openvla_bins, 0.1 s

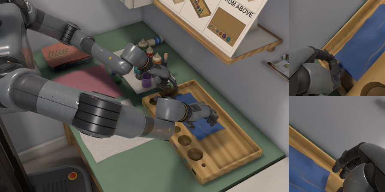R 201 96 1196, 24 61 75, 85 -50 14, 45, tips 19 17 124, 26 79 125, 6 78 125, -15 77 121. L 70 -28 1385, 4 71 70, -97 18 -13, 0, tips 35 -77 94, 30 -110 120, 6 -40 65, -13 -38 60. Camera 991, -1 -72 -69

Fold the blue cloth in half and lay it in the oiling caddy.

128 128 128 128 128 128 119 139 146 116 131 146 118 128 149 124 126 146 125 128 128 128 128 128 128 0 128 128 128 128 128 128 128 128 128 128 128 128
